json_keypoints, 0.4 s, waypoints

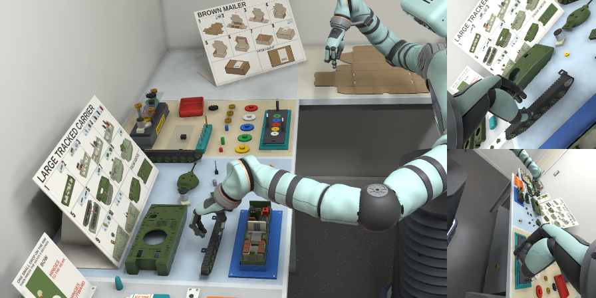R 390 -349 201, 0 0 -100, 53 85 0, 0, tips 17 37 68, 14 40 105, 5 36 63. L 689 322 68, -1 0 -100, -100 5 1, 23, tips 13 -23 104, 17 -58 105, 3 -59 105. Base. Camera 437 1327 919, 17 -84 -52, -99 -15 -9
{"right": {"points": [389.5, -349.9, 320.8, 384.4, -357.9, 200.7, 395.0, -340.9, 200.8], "thumb": [17.4, 37.3, 67.8], "index": [14.4, 40.2, 104.6], "middle": [5.2, 36.4, 62.6]}, "left": {"points": [690.0, 322.2, 187.9, 667.8, 322.9, 68.0, 710.8, 320.8, 67.7], "thumb": [12.9, -22.7, 103.7], "index": [17.3, -57.7, 104.6], "middle": [3.3, -58.9, 104.9]}, "base": [0.0, 0.0, 0.000]}

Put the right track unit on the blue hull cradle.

{"right": {"points": [389.6, -349.9, 320.7, 384.5, -357.8, 200.7, 395.1, -340.9, 200.8], "thumb": [17.3, 37.5, 67.9], "index": [14.1, 40.0, 104.2], "middle": [5.1, 36.4, 62.5]}, "left": {"points": [689.6, 322.3, 184.2, 664.9, 323.2, 64.3, 713.0, 320.8, 64.0], "thumb": [12.6, -19.0, 104.2], "index": [17.3, -59.7, 104.8], "middle": [3.3, -60.1, 105.1]}, "base": [-0.1, 0.0, 0.001]}
